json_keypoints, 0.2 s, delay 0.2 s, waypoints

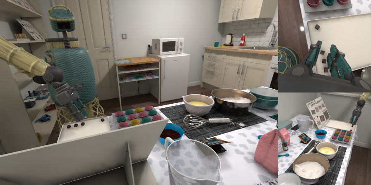R 676 -115 63, 29 30 -91, 71 -71 0, 28. Base. Camera 1374 -228 424, -77 53 -37, 58 81 -5
{"arm": {"points": [641.0, -150.4, 172.6, 658.7, -97.7, 63.5, 693.0, -131.9, 63.3]}, "base": [0.0, 0.0, 0.000]}

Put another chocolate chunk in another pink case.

{"arm": {"points": [642.4, -148.3, 165.5, 660.2, -95.9, 56.3, 694.5, -130.1, 56.2]}}
